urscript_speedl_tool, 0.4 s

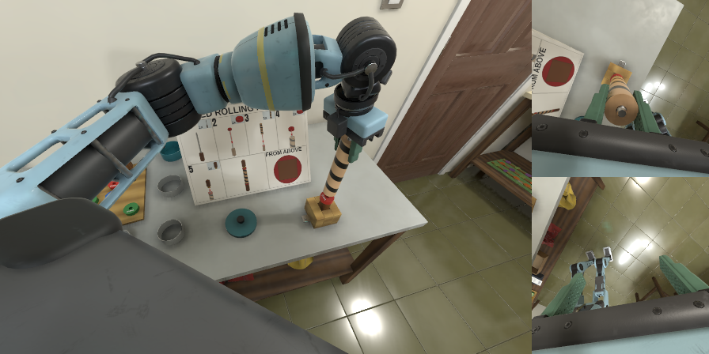R 428 166 -2, 0 100 0, 91 0 -42, 110. L 181 296 346, 21 97 11, 46 0 -89, 34. Base. Head 25 48. Camera 571, 0 74 67, 100 0 0

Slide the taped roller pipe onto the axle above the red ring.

speedl(in_tool([0.000, 0.000, 0.000, 0.00, 0.00, 0.00]), a=5) # right
rq_move(0) # right
speedl(in_tool([-0.013, 0.001, 0.055, 0.00, 0.00, 0.00]), a=5) # left
rq_move(197) # left
set_base([0.000, 0.000, 0.000])
set_head([0.00, 0.00])
